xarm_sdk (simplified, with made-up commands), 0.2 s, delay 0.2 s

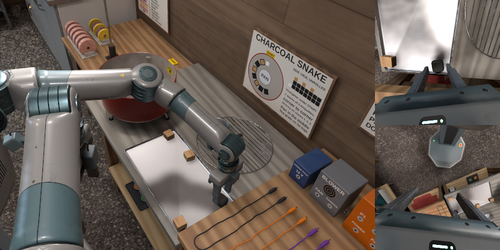R 379 -81 442, 0 0 -100, 0 100 0, 128. L 738 185 57, 0 0 -100, 70 71 0, 57. Base. Camera 577 -455 1034, 3 72 -70, 100 -1 3
right.set_servo_cartesian([379.3, -81.1, 442.1, -179.9, 0.1, -180.0])
right.set_gripper_position(850)
left.set_servo_cartesian([738.1, 185.3, 57.3, 179.9, -0.1, 135.4])
left.set_gripper_position(381)
base.move(0.0, 0.0, 0.0)

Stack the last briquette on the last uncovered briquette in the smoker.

right.set_servo_cartesian([380.3, -80.5, 441.6, -179.8, 0.0, -180.0])
left.set_servo_cartesian([737.7, 184.2, 56.4, 179.9, -0.1, 135.3])
base.move(-0.2, -0.3, -0.1)
